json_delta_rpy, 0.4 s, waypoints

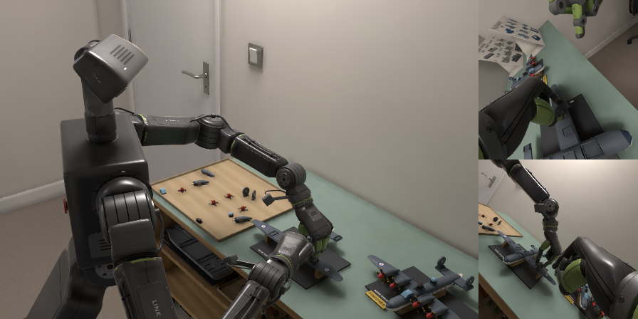R 440 -136 158, 45 47 -76, 55 53 65, 0, tips 21 44 80, 18 48 124, 6 44 74, -10 40 66, -22 38 59. L 535 -43 76, 2 0 -100, -36 93 -1, 4, tips 15 -32 125, 16 -58 126, 6 -45 65, -11 -42 57, -22 -41 52. Base. Camera -28 -1123 969, 28 85 -45, 95 -31 1

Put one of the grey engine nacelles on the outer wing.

{"right": {"position": {"x": 0.1, "y": 0.5, "z": 0.0}, "thumb": {"thumb_x": 0.0, "thumb_y": 0.1, "thumb_z": 0.1}, "index": {"index_x": -0.6, "index_y": -0.1, "index_z": 0.1}, "middle": {"middle_x": 0.2, "middle_y": 0.1, "middle_z": 0.8}, "ring": {"ring_x": 0.0, "ring_y": 0.0, "ring_z": -0.1}, "little": {"little_x": 0.0, "little_y": 0.0, "little_z": -0.1}}, "left": {"position": {"x": 0.2, "y": -0.1, "z": -8.1}, "rotation": {"roll": -1.4, "pitch": 0.0, "yaw": 0.0}, "grip": 0.00, "thumb": {"thumb_x": 1.0, "thumb_y": -11.1, "thumb_z": -3.4}, "index": {"index_x": 1.4, "index_y": 10.3, "index_z": -3.2}, "middle": {"middle_x": 0.0, "middle_y": 0.1, "middle_z": -0.2}, "ring": {"ring_x": -0.2, "ring_y": -0.2, "ring_z": -0.3}, "little": {"little_x": 0.7, "little_y": 0.8, "little_z": 0.5}}, "base": {"forward": 0.0, "left": -0.2, "turn_left": 0.0}}
